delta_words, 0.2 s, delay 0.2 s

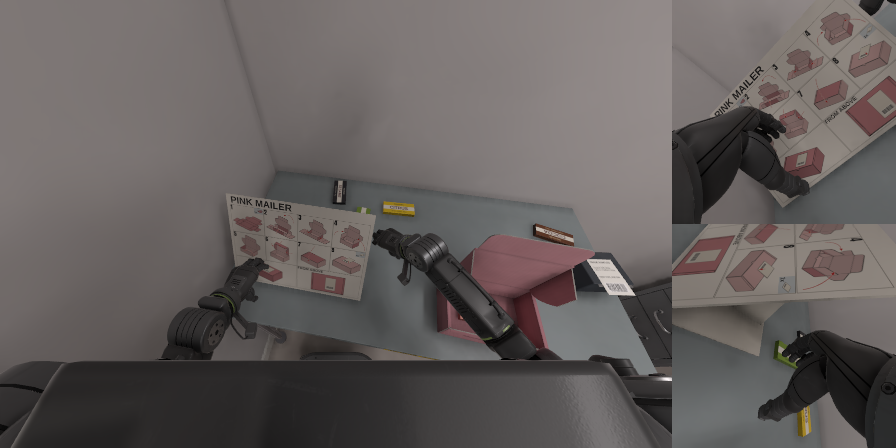R 160 629 328, 20 95 25, -77 -1 64, 71, tips 12 -2 105, 18 81 106, 3 81 105, -11 81 102, -23 79 90. L -200 573 203, 6 96 27, -20 28 -94, 70, tips 12 2 104, 17 -80 106, 3 -81 106, -11 -81 102, -23 -79 90. Base. Head 0 56. Camera 736, 0 83 56, 100 0 0

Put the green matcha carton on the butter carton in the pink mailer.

R left 42 down 13 away 106 tipnear 1 ccw 19 close 1t500500500i500500500m500500500r500501500l500502499 L right 0 tipaway 0 open 1t500500500m500499500r500500500l500498499 B500500500
